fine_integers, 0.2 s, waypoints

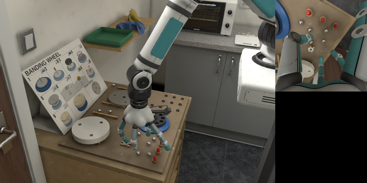R 468 295 933, 0 -1 -100, 50 86 -1, 69, tips 0 -48 147, 112 -37 129, 23 32 147, -23 32 147, -111 -36 131. Base. Camera 231 990 1562, 28 -81 -51, -94 -34 2
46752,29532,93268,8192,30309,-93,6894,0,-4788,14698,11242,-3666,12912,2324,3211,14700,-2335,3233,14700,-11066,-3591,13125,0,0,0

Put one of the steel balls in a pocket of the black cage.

46782,29778,91697,8253,30285,6,4849,0,-3685,14699,11158,-3643,12944,1624,2311,14700,-1636,2333,14700,-11252,-3665,12904,1,16,0
